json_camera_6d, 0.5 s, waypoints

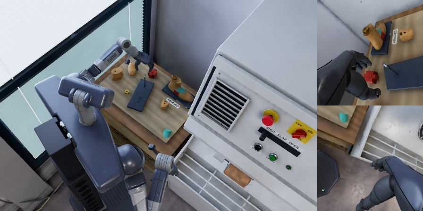R 14 337 1458, -39 66 64, 71 -23 67, 96, tips 15 -12 123, 21 106 124, 4 106 125, -13 107 122, -28 104 102. L -95 -228 1863, -5 51 86, -100 -6 -2, 64, tips 15 -10 125, 21 -88 126, 4 -90 125, -12 -91 122, -28 -92 108. Base. Camera 1666, 6 -50 -86
{"right": {"position": [0.014, 0.337, 1.458], "rotation": [-0.587, -0.717, 0.376, 0.708, -0.229, 0.668], "gripper": 0.096, "thumb": [0.015, -0.012, 0.123], "index": [0.021, 0.106, 0.124], "middle": [0.004, 0.106, 0.125], "ring": [-0.013, 0.107, 0.122], "little": [-0.028, 0.104, 0.102]}, "left": {"position": [-0.095, -0.228, 1.863], "rotation": [-0.040, 0.860, -0.510, -0.998, -0.061, -0.024], "gripper": 0.064, "thumb": [0.015, -0.010, 0.125], "index": [0.021, -0.088, 0.126], "middle": [0.004, -0.090, 0.125], "ring": [-0.012, -0.091, 0.122], "little": [-0.028, -0.092, 0.108]}, "base": [0.000, 0.000, 0.000]}

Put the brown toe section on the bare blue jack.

{"right": {"position": [0.014, 0.337, 1.459], "rotation": [-0.587, -0.716, 0.376, 0.708, -0.229, 0.669], "gripper": 0.096, "thumb": [0.015, -0.012, 0.123], "index": [0.021, 0.106, 0.124], "middle": [0.004, 0.106, 0.125], "ring": [-0.013, 0.107, 0.122], "little": [-0.028, 0.104, 0.102]}, "left": {"position": [-0.176, -0.283, 1.984], "rotation": [-0.123, 0.854, -0.505, -0.991, -0.131, 0.020], "gripper": 0.072, "thumb": [0.015, -0.003, 0.125], "index": [0.021, -0.091, 0.126], "middle": [0.004, -0.091, 0.125], "ring": [-0.012, -0.091, 0.122], "little": [-0.028, -0.092, 0.108]}, "base": [0.000, 0.000, 0.000]}
